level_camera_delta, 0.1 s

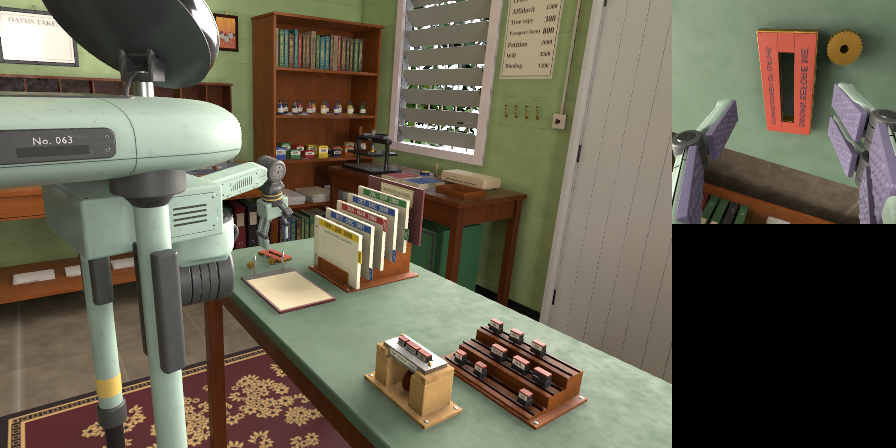R -182 465 1452, 2 96 26, -70 20 -68, 72. Base. Camera 534, 1 27 96, 100 -4 0

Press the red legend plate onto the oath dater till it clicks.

R499527510480500502500 B500500500
